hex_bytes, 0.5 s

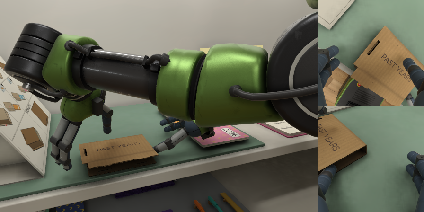R -2 270 605, -82 49 30, 29 -11 95, 118, tips 0 -68 145, 12 67 146, -12 67 146. L -157 233 494, -14 93 34, 55 -21 81, 108, tips 0 64 145, 12 -60 147, -12 -61 147. Base. Camera 300, 0 29 96, 100 2 0

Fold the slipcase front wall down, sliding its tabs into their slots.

8008008008008008001158008008008008008008008008007A99437CE93975B41A26A8007F2803800800800800800800800800800
